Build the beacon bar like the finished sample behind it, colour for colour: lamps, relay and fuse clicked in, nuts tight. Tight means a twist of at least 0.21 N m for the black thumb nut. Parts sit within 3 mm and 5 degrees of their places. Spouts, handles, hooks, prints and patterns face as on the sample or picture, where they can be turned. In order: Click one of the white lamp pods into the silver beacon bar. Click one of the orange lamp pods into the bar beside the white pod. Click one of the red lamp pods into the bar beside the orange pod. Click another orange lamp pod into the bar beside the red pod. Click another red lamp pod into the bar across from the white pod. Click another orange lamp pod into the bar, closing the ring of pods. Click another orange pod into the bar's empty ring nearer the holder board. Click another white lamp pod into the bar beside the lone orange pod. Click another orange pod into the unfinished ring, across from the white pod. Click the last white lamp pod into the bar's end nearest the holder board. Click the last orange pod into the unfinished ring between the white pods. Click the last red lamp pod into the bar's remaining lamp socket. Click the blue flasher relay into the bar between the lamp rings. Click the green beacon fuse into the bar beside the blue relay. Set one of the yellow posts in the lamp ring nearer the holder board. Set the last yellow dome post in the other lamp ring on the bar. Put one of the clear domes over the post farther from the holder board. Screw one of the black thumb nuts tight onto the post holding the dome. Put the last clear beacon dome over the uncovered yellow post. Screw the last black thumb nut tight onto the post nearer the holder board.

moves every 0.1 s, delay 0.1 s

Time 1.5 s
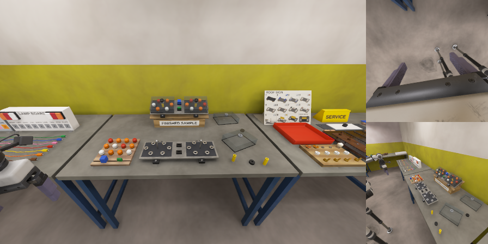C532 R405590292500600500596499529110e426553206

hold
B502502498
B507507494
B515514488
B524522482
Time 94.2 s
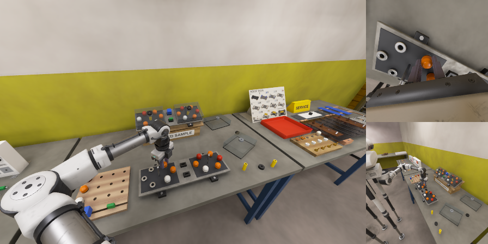C532 R480636359500600500554500584026e420578292

hold
hold
R500499500500500499516
hold
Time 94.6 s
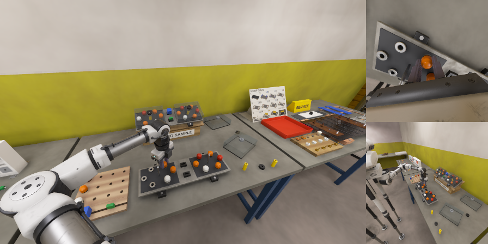C532 R480636358500600500554500584026e420578291

R499500500
R500500500500500500500
hold
R500500500
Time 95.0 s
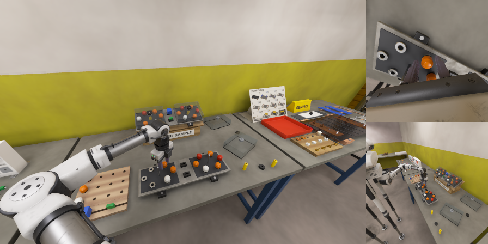C532 R480636358500600500554500584042e420578291

hold
hold
hold
R500490500e501492500
R498481499e500487497
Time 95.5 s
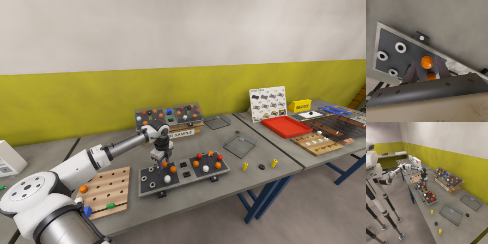C532 R480636358500600500554500584042e420578291

R489474495
R478476489
R464481482
R453489477e483497457
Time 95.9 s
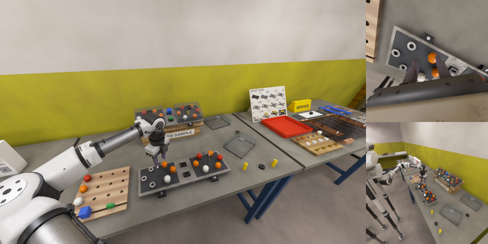C532 R474625356500600500554499584042e418573286

R446496474e483500451
R445499474e486503452
R446502474e489506454
R446503474e492505455
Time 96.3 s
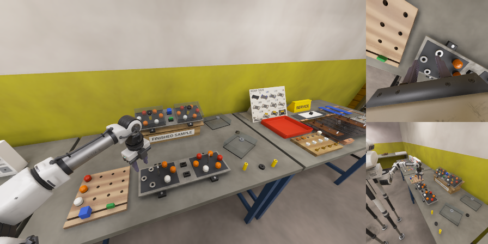C532 R453624346501600500554499584042e412573268

R446504473
R445505473
R446506474
R446506474e501504465
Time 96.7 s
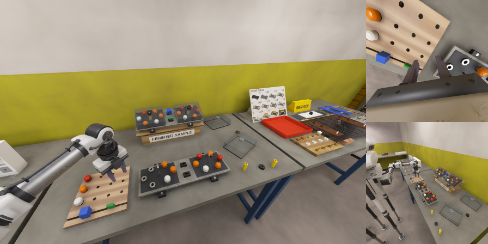C532 R431626335501600501554499584042e409577249

R446506474499500501500
R446506474
R448507475
R451509476e503505478
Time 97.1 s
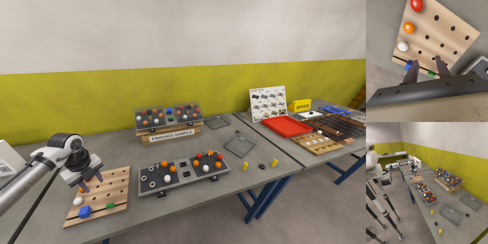C532 R410627325500600500555500584042e409579236

R461510481e503502483
R473509487
R487506494
hold
